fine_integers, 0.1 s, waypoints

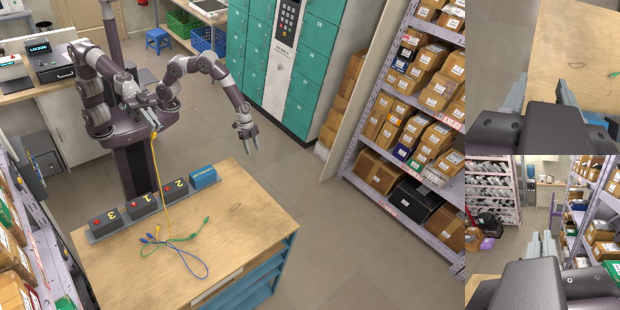R 597 -143 712, 98 -2 -17, 2 -98 22, 7. L 526 393 258, 49 -2 -87, -3 -100 1, 50. Base. Camera 1340 -459 1358, -54 47 -70, 62 78 5
59686,-14270,71214,22810,2307,19099,677,52587,39300,25827,30216,-423,7987,4995,0,0,0

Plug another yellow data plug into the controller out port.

59632,-14359,78970,22720,-1770,21304,11,52553,39317,25847,30215,-370,7922,4995,38,-42,10
